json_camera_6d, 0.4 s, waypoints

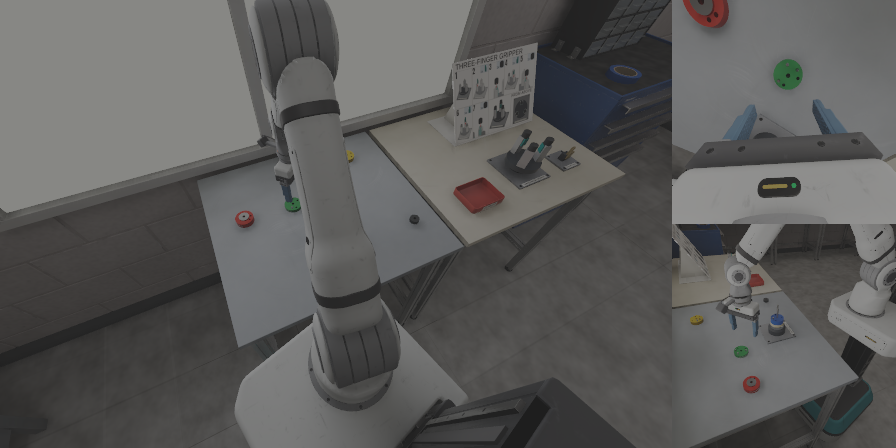R -124 -110 893, 1 61 79, 37 -74 56, 81. Camera 755, 0 -60 -80
{"arm": {"position": [-0.124, -0.110, 0.893], "rotation": [-0.928, -0.293, 0.231, 0.374, -0.738, 0.562], "gripper": 0.081}}

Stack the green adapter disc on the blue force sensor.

{"arm": {"position": [-0.146, -0.093, 0.949], "rotation": [-0.862, -0.401, 0.309, 0.506, -0.690, 0.518], "gripper": 0.081}}
